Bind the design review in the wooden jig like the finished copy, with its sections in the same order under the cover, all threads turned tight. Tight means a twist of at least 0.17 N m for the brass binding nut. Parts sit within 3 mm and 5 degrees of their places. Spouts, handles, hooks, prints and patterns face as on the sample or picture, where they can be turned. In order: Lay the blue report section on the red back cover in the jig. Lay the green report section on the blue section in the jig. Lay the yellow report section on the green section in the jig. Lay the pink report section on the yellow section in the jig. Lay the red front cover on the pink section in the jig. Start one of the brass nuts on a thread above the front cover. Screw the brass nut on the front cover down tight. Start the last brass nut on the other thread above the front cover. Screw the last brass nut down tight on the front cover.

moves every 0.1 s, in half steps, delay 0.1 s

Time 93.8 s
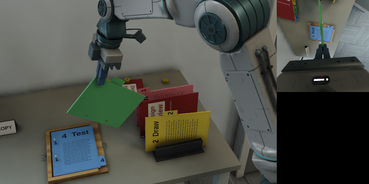C536 R468636453469595505542518411004e540557384

R454548487529462542500
R474556496528468536500e525500533
R485558501526472529500e529506552
R493556502525478526500e532510563
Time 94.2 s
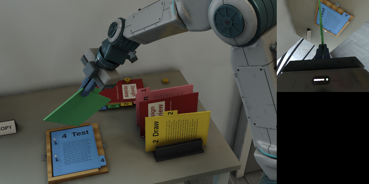C536 R457643450441580510554549431004e545555386

R498552501522484522500e530514563
R504550501518486519500e522518561
R504548499517486516500e513520557
R504548501518486519500
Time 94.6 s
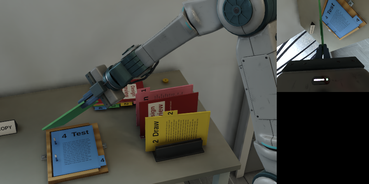C536 R456654450427567513552567448004e551558399

R503552497522488520500
R503558497525490523500
R503560495527490523500
R506568493533490526500
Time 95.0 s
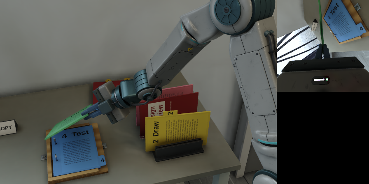C536 R457665450417554515546581463004e548563408

R510582484540492532500
R514588477542496533500e431604580
R514576477536498529500
R511556478529500523500
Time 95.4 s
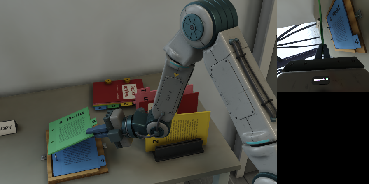C536 R459681447407531521529595488004e535578421

R507538481521500515500
R503524486512500509500
R501508494505500505500
hold
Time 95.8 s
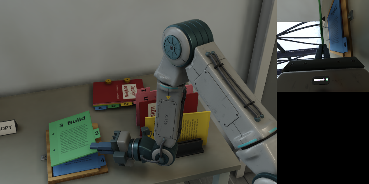C536 R461690443405516525517598503004e528593429

hold
hold
R500502500
R498504500502500500500
R498508500502500499500
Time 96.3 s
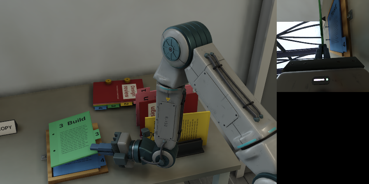C536 R461691443405515525517599504004e527594430

R498508500
R500508500500500498500
R500506500502500499500
R500504500502500499500
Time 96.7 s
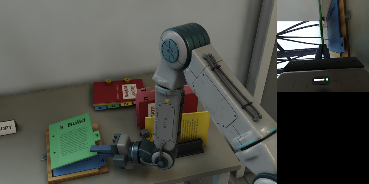C536 R460693443405517526518598504004e526595430

R500504500
hold
hold
hold
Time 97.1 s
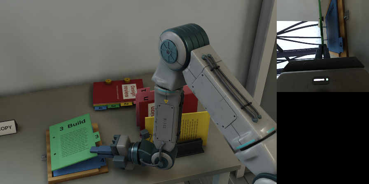C536 R460694443405518526519598505004e526596430

R498502500503500497500
R498506500503500495500
R498508500502500492500
R498510500502500492500
R498506500504500493500
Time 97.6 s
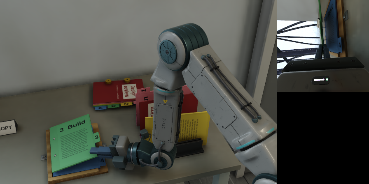C536 R460695443406521526523597506004e525595429

R498506500
R498502500500498498500
hold
hold
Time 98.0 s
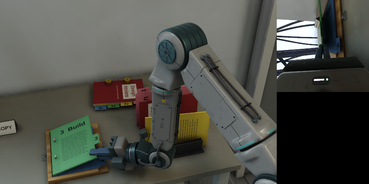C536 R460696443407525526527596507004e524594427

hold
R500500500500500500540
R500500500500500500540
R500500500500500500538
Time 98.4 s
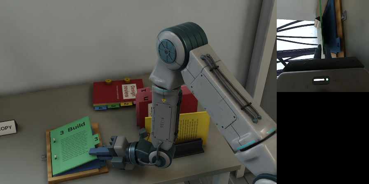C536 R460696443407525526528596507025e525594427

hold
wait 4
R515500495
R531500491
R548498487
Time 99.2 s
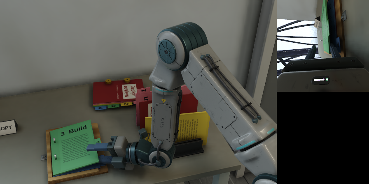C536 R460696442407525526528596507048e525594427

R553494486501500496500
R547480491503498488500e528458488
R533464498503496478500e536426461
R517442506504492466500e548388421
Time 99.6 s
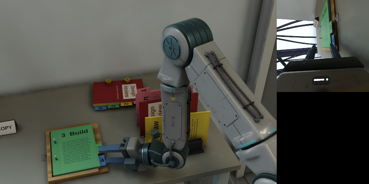C536 R470695440408528526531595508048e528590427

R508426510505490454470e562368387
R513412515508484448500
R526412519513478447500
R543426525515474454500e587432428
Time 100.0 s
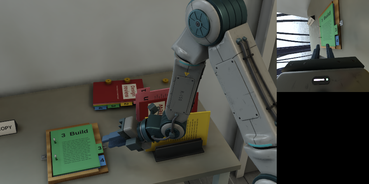C536 R473680442417553520556582514018e541566408

R552442525517470465500e575456454
R560452525517468471500e560472465
R574452524521460472500e548476462
R593450524524450475500
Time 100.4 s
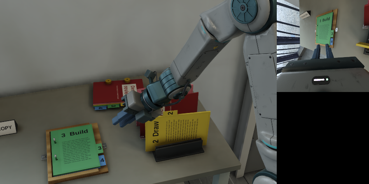C536 R483667447431571513570561536018e556555396

R611458527526440475500
R621468529528434478500
R626482530533428481500
R630498531536422486500
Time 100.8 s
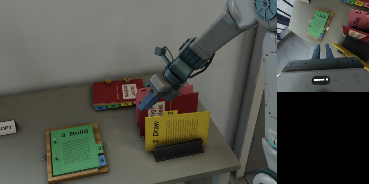C536 R505657453441581503558539571018e564552389

R626518530538422488500
R623534529537426490500
R613534525532438493500
R602522520524452495500
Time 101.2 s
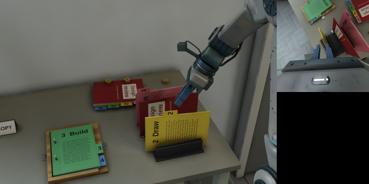C536 R531660459450586496514512598018e569553394

R579508515515468497500
R553502511509484498500
R528500505504494499500
hold
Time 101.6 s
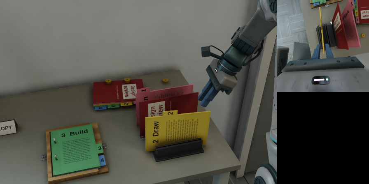C536 R548662462453588495489499599018e573554398

hold
hold
R500500500
hold
R500504500
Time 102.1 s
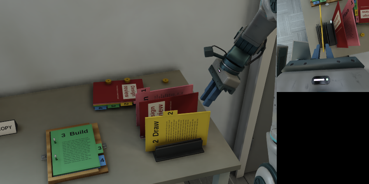C536 R549662463453588495488499599018e573554398

R500512500
R500526500
R498538500498500500500
R498548500
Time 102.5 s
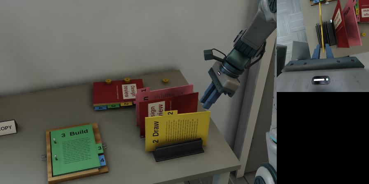C536 R549666463453588495488499599018e573555399

R500548500
R502540500
R500526500
R500514500
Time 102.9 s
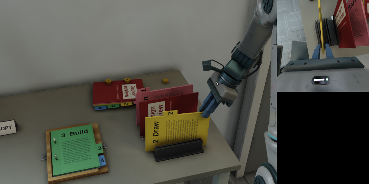C536 R549675463453588495488500599018e573558406

hold
hold
R500500500500500500482
hold
hold
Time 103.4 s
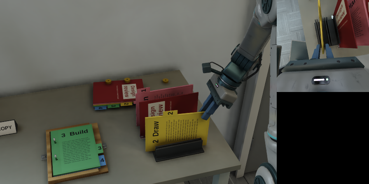C536 R549676463453588495488500599018e573558407

hold
hold
R500488500
R500474500
R498448500
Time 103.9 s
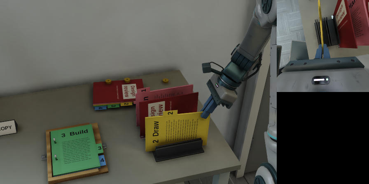C536 R549676463453588495488500599004e573558407

R496426499
R484422498501500506500
R468436496499500514500
R442460492497502522500
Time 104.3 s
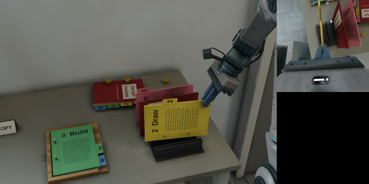C536 R548662463452588495488499599004e573554398

R420478489493506527500
R397494482486520532500
R382506478477536536500
R377514475469546534500
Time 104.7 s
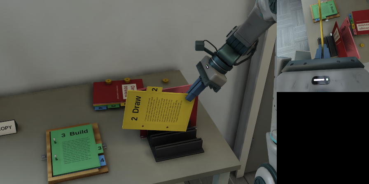C536 R533657460437578495494502600004e572554397

R377520473463552532500e487510521
R377526473457554533500
R381536474453552534500
R383546472451548533500
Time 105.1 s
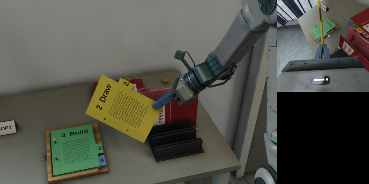C536 R507661455420560503526529592004e569556401

R387554473448546535500
R391560474446542536500
R393566474446538536500
R401568474444534538500e439598599
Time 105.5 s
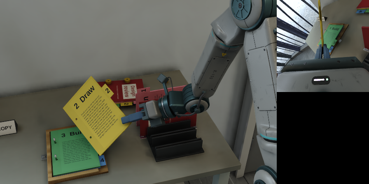C536 R483671450410541513539566563004e559566416

R411568475444532538500e444612596
R431562477446528536500e455612584
R449554480453522532500e467606568
R469538484465514525500
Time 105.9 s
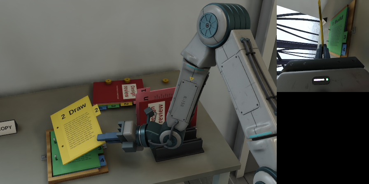C536 R465684445405523522528593523004e547587435

R484526490477508517500
R495512495489504510500
hold
R500500498
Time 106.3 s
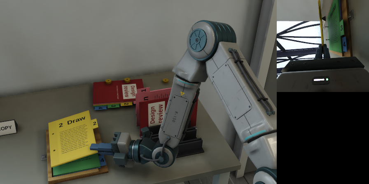C536 R461691443404515526516599504004e545599442

hold
hold
hold
R500502500
R498506501
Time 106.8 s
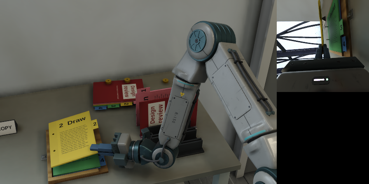C536 R461691443404515526516599504004e545600442

R498508500500500498500
R498510500
R500508500501500496500
R500508500
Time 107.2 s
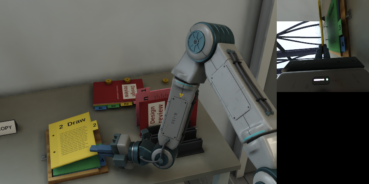C536 R460692443405516526517598504004e544600442

R500504500502498499500
R498504500502500499500
R500502500
hold
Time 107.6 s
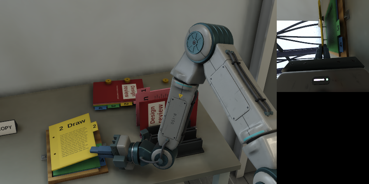C536 R460694443405518525519598505004e543601442

R500500500
R500500500
hold
R500502500500500498500
R498504500501500496500
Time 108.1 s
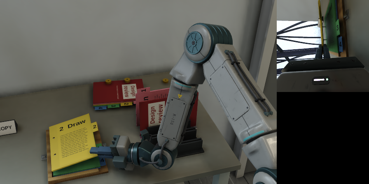C536 R460694443405518526520598505004e543601442

R498506500501500494500
R498506500
R498506500503500497500
R498506500503500497500
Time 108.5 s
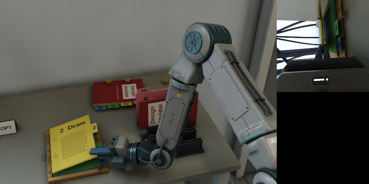C536 R460695443406521526523597505004e542600441

hold
hold
hold
R500500500500500500540
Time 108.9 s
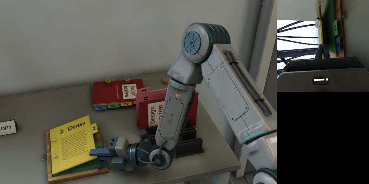C536 R460696443406522526525597506004e541600441

hold
hold
hold
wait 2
R515498497
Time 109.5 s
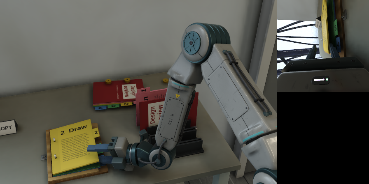C536 R460696443406522526525597506044e541600441

R530498493e519496507
R546498488e527494508
R553496486499500498500e528488505
R546482490500498492500e526458486
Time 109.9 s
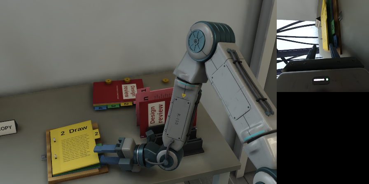C536 R467696441406523526525597506044e544599442

R531464499500496484500e526424461
R512440509499494471500e529382423
R500422516499492463474e536360391
R501412523500488457500e547368380
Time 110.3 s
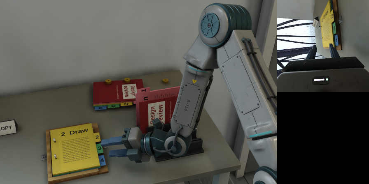C536 R472687441410537523539592506044e550585434

R507416530504484456500e557398392
R520434536509482463500e560436430
R529456534513480472500e561470469
R531466532514478477500e554484488
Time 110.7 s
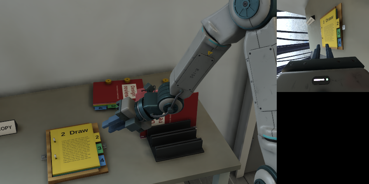C536 R474671447421559515561577516018e560563413

R537468536517476479500e535484482
R546474540521470480500e507482469
R558480543523464481500e491484467
R567480547526456479500
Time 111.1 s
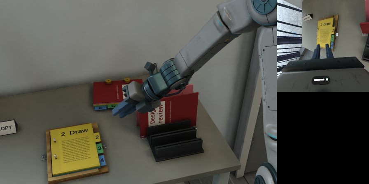C536 R483665455428569510567564537018e568560409

R583482559530448478500
R598486571536438480500
R603490578537432482500
R600496580537428484500
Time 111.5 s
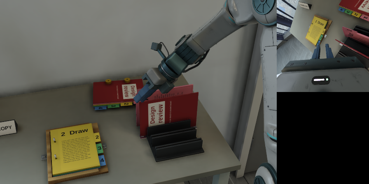C536 R501661468437577501552542574018e569559407

R597502585538428487500
R594506586538430488500
R595508584533434491500
R592506578529442492500
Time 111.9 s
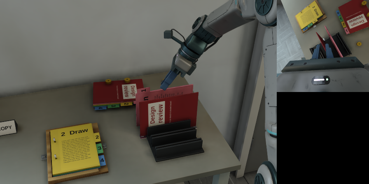C536 R521661485446584492510516598018e574564417

R587506568522454493500
R572502552517466496500
R551500535511478496500
R532500520507488498500
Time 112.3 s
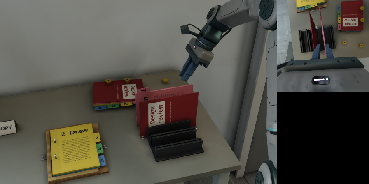C536 R538662498452587489480501598018e580571426

R515500508
R503500503
hold
hold
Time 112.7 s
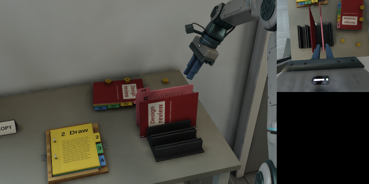C536 R541662500454588489477499597018e581573427

hold
R500506500
R500516500
R500530500
R500542500
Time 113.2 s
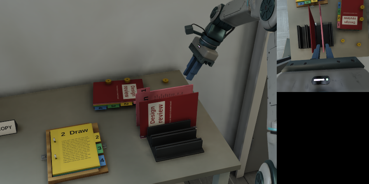C536 R540664500454588490477499597018e581573428

R500548498
R500548498
R500536500
R500524500
